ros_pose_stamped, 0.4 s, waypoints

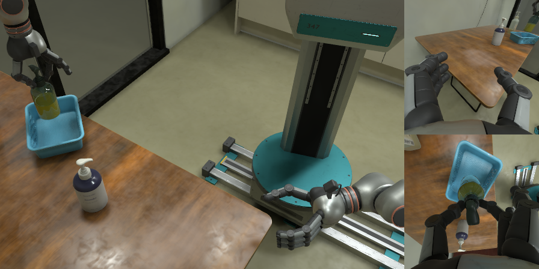R 500 -773 210, 0 1 -100, -90 44 0, 21, tips 0 -20 144, 23 77 145, 0 19 146, -23 77 145. L 682 -82 113, 43 -89 -18, -90 -44 0, 90, tips 0 55 145, 23 -52 147, 0 -53 146, -23 -53 146. Base. Camera 1183 -106 871, -67 -20 -72, -29 96 0
right_pose: {position: {x: 0.5004, y: -0.7734, z: 0.2101}, orientation: {x: -0.528, y: 0.849, z: 0.004, w: 0.004}}
right_gripper: {position: 0.0212}
right_thumb: {thumb_x: 0.0000, thumb_y: -0.0200, thumb_z: 0.1437}
right_index: {index_x: 0.0230, index_y: 0.0772, index_z: 0.1449}
right_middle: {middle_x: 0.0000, middle_y: 0.0189, middle_z: 0.1463}
right_ring: {ring_x: -0.0230, ring_y: 0.0775, ring_z: 0.1451}
left_pose: {position: {x: 0.6818, y: -0.0818, z: 0.1128}, orientation: {x: 0.650, y: -0.407, z: 0.544, w: 0.340}}
left_gripper: {position: 0.0898}
left_thumb: {thumb_x: 0.0000, thumb_y: 0.0545, thumb_z: 0.1448}
left_index: {index_x: 0.0230, index_y: -0.0523, index_z: 0.1470}
left_middle: {middle_x: 0.0000, middle_y: -0.0530, middle_z: 0.1464}
left_ring: {ring_x: -0.0230, ring_y: -0.0527, ring_z: 0.1464}
base: {forward: 0.0000, left: 0.0000, turn_left: 0.000}

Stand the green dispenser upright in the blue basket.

right_pose: {position: {x: 0.5006, y: -0.7745, z: 0.2004}, orientation: {x: -0.529, y: 0.849, z: 0.001, w: 0.004}}
right_gripper: {position: 0.0074}
right_thumb: {thumb_x: 0.0000, thumb_y: 0.0044, thumb_z: 0.1330}
right_index: {index_x: 0.0230, index_y: 0.0775, index_z: 0.1448}
right_middle: {middle_x: 0.0000, middle_y: -0.0191, middle_z: 0.1253}
right_ring: {ring_x: -0.0230, ring_y: 0.0776, ring_z: 0.1450}
left_pose: {position: {x: 0.6821, y: -0.0818, z: 0.1125}, orientation: {x: 0.650, y: -0.408, z: 0.544, w: 0.341}}
left_gripper: {position: 0.0900}
left_thumb: {thumb_x: 0.0000, thumb_y: 0.0555, thumb_z: 0.1447}
left_index: {index_x: 0.0230, index_y: -0.0526, index_z: 0.1470}
left_middle: {middle_x: 0.0000, middle_y: -0.0536, middle_z: 0.1472}
left_ring: {ring_x: -0.0230, ring_y: -0.0533, ring_z: 0.1472}
base: {forward: 0.0002, left: 0.0006, turn_left: 0.000}
